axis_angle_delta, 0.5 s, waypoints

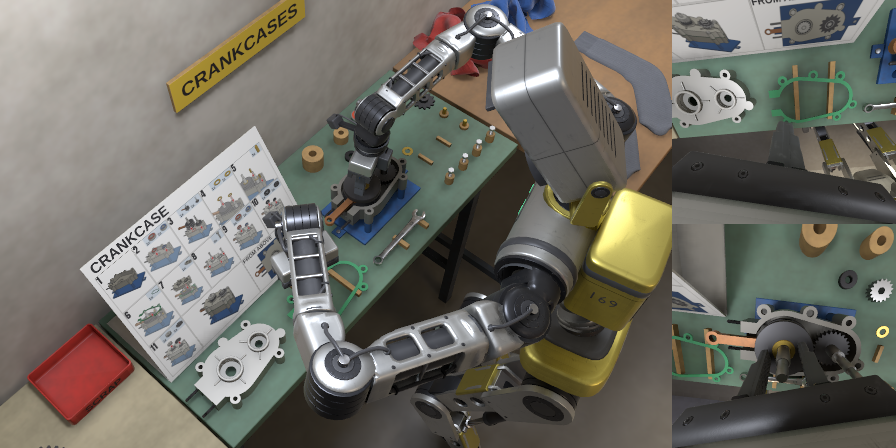R 441 -36 110, 8 2 -100, 15 -99 -1, 39. L 408 246 131, 0 0 -100, -49 -87 0, 0. Base. Camera 40 769 1282, 28 -48 -83, -87 -50 0

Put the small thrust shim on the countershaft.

right position: 0.0 0.0 2.7
base: 0.0 0.0 0.0
